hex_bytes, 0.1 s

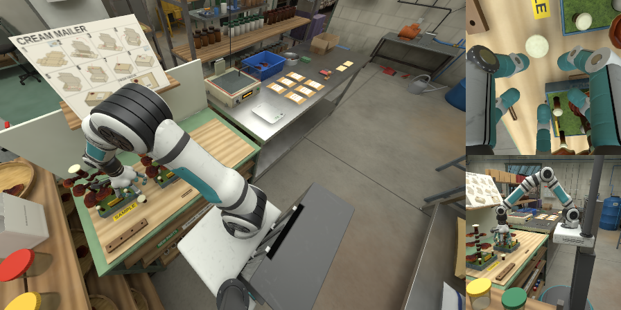R -472 702 313, 0 100 -2, 37 2 93, 62, tips 0 -39 146, 37 -12 146, 23 32 146, -23 32 147, -37 -12 146. Base. Camera 856, 0 81 58, 100 0 0

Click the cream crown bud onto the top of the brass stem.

8077B88DC7F17FD7799B6800800800800800800800800800800800800800800800800800800
